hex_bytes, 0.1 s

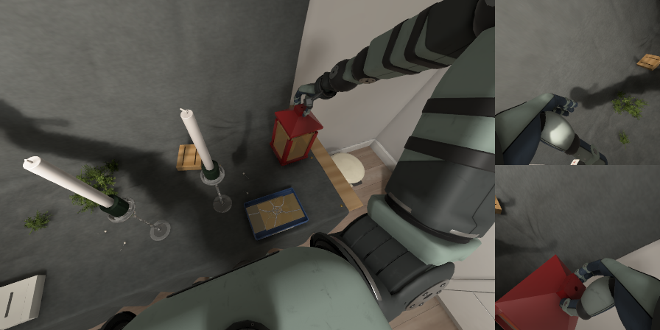R 184 446 487, -1 100 -3, -35 2 94, 31, tips 13 18 104, 20 61 105, 6 61 105, -9 36 47. L -643 166 88, 0 100 0, 15 0 -99, 81, tips 13 10 103, 18 -89 104, 3 -90 105, -11 -90 102. Base. Head -20 59. Camera 685, 0 86 51, 100 0 0

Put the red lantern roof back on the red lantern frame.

7FE80181E800800800CC6800800800800800800800800800800800800800800800800800800000800800800800800800800800800800800800800800800800800
